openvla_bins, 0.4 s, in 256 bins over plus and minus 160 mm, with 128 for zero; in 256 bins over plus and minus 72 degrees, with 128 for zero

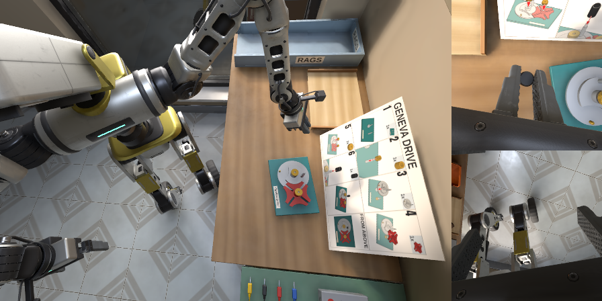R -373 276 567, 10 39 92, -90 42 -8, 110. L 279 -79 756, 59 44 67, -28 90 -34, 15. Base. Camera 824, -10 -39 -92

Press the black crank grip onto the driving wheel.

128 128 128 128 128 128 255 122 180 107 127 122 115 0 128 128 128
